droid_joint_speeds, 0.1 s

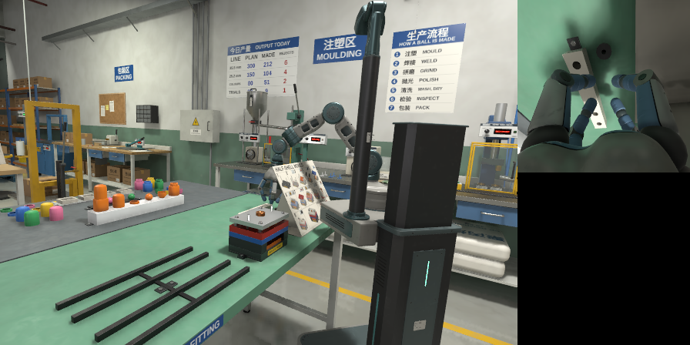R joints 22 -81 31 100 -4 43 -104, 416 320 875, 1 11 -99, -97 24 2, 44, tips 0 -32 158, 32 0 158, 0 32 158, -31 0 157. Torso joints 581. Base. Camera -894 746 1207, 95 -26 -15, -26 -97 5

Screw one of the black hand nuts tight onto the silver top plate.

[0.25, 0.10, 0.00, 0.11, -0.05, -0.12, -0.85, 0.72, 0.000, 0.000, 0.000, 0.000, 0.000, 0.000, 0.000, 0.000, 0.000, 0.000, 0.000, 0.000, 0.000, 0.000, 0.000, 0.00]
